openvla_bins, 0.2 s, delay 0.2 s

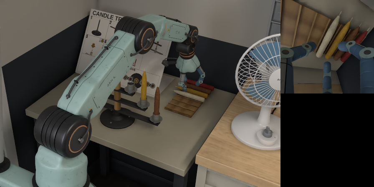R 203 -43 1808, 13 73 68, 56 -62 56, 51, tips 0 -34 147, 29 17 146, -29 17 147. Base. Camera 1039, 2 -83 -55

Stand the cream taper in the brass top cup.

127 127 130 128 124 127 91 128 128 128 128 128 128 128 128 128 128 128 128
